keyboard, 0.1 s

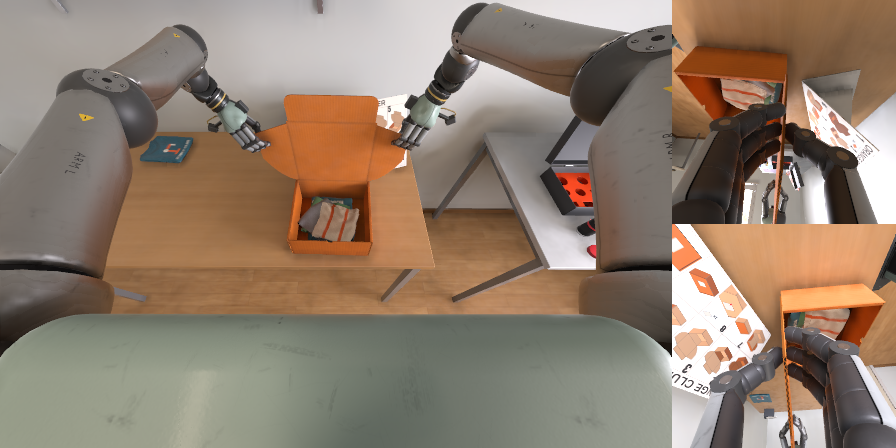R 204 484 572, -34 94 0, -3 -1 -100, 0, tips 0 -8 143, 23 9 146, 0 9 146, -23 8 146. L -240 504 587, 50 87 -2, 3 0 100, 0, tips 0 8 143, 23 -8 145, 0 -8 146, -23 -9 146. Base. Head 0 60. Camera 1622, 0 87 49, 100 0 0

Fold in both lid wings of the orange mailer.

R> s2 e2 L> s3 q2
